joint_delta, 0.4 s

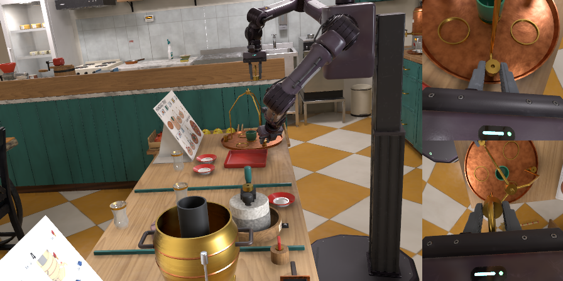R joints 128 48 -125 109 -76 21 -132, 463 -246 327, 1 0 -100, 99 15 1, 32. L joints 46 23 -100 91 -7 -30 -118, 415 -122 37, 38 -59 -71, -83 -55 1, 24. Torso joints 818. Base. Camera 88 1716 651, 29 -91 -30, -96 -28 -10

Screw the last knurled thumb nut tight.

R501500500500499501500490 L554501487462418648451489 B500500500
